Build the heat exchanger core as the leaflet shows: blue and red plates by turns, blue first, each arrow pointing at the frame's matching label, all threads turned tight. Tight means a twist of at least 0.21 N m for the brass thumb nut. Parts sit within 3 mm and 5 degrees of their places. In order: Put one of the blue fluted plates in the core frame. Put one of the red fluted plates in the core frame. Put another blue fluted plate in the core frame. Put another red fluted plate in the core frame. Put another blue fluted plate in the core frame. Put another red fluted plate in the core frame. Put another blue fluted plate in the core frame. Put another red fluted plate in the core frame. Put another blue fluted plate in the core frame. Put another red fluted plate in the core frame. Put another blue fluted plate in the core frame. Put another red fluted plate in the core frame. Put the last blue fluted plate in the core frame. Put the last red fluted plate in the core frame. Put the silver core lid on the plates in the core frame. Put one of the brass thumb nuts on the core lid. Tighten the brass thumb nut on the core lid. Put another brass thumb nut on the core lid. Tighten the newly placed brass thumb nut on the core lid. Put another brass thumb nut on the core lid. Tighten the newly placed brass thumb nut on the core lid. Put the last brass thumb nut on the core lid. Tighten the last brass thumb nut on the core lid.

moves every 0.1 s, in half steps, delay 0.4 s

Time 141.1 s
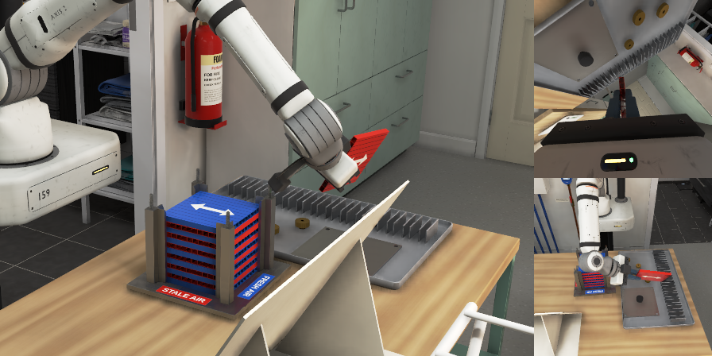C520 R524622588516561578440444556008e452530581

R388448442507514558500
R388450440507512560500
R390456438504512561500
R402464442501512555500
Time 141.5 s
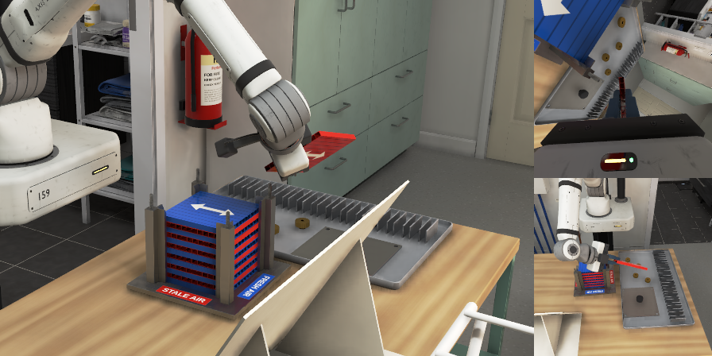C520 R504613577502559581468424557008e442524576

R415474450500510549500
R439488464501506535500
R463500476500502522500
R483504489500500510500
